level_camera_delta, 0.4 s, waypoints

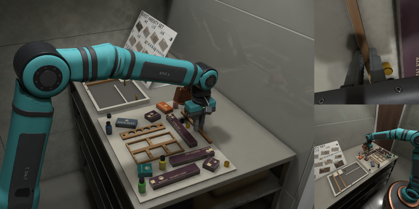R 164 722 979, 0 100 0, -91 0 -41, 11. Camera 744, 0 53 85, 100 -1 0

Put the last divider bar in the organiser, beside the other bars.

R490394507500503500489
